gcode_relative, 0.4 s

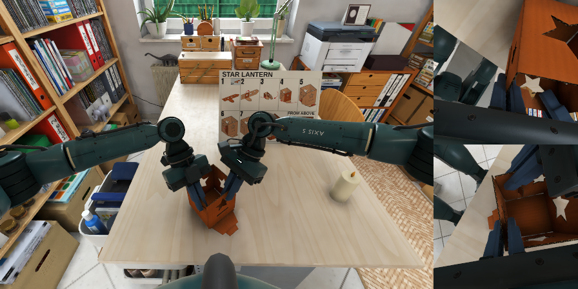R 421 -26 107, -34 39 -86, 76 66 -1, 8. L 391 45 101, -46 -36 -81, 61 -79 0, 3. Base. Camera 114 1 550, 76 1 -66, 1 -100 0

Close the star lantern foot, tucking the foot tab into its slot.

T1 G91 G1 X-3.7 Y-7.1 Z14.6 A0.2 B-0.2 C0.3 S16.3
T2 G91 G1 X0.0 Y0.0 Z0.0 A0.0 B0.0 C0.0 S0.0
